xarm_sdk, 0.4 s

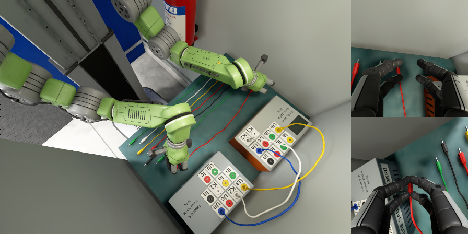R 504 -116 104, 23 -40 -89, -84 37 -39, 0, tips 18 -3 145, 18 5 146, -18 9 146, -18 -6 146. L 559 380 93, 30 61 -73, 95 -13 29, 27, tips 18 21 146, 18 -21 147, -18 -21 147, -18 21 147. Base. Camera 542 -99 746, -24 19 -95, 76 65 -6
right.set_servo_cartesian([503.8, -115.7, 104.0, -156.3, -14.7, -120.4])
right.set_gripper_position(0)
right.move_thumb(18.1, -2.9, 144.9)
right.move_index(18.4, 5.5, 146.1)
right.move_middle(-18.4, 9.2, 146.0)
right.move_ring(-18.4, -6.1, 145.7)
left.set_servo_cartesian([558.5, 379.5, 93.1, 158.7, -38.1, 95.7])
left.set_gripper_position(179)
left.move_thumb(18.4, 21.5, 146.4)
left.move_index(18.4, -21.1, 146.9)
left.move_middle(-18.4, -21.4, 146.5)
left.move_ring(-18.4, 21.3, 146.9)
base.move(0.0, 0.0, 0.0)

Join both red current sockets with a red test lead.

right.set_servo_cartesian([507.0, -107.9, 111.6, -158.3, -5.4, -128.2])
right.set_gripper_position(3)
right.move_thumb(18.3, 32.3, 115.3)
right.move_index(18.4, -43.9, 97.5)
right.move_middle(-18.4, -40.8, 99.6)
right.move_ring(-18.4, 41.9, 99.4)
left.set_servo_cartesian([553.8, 380.8, 75.4, 165.2, -51.6, 87.9])
left.set_gripper_position(177)
left.move_index(18.4, -21.2, 146.9)
left.move_middle(-18.4, -20.6, 146.4)
left.move_ring(-18.4, 20.5, 146.8)
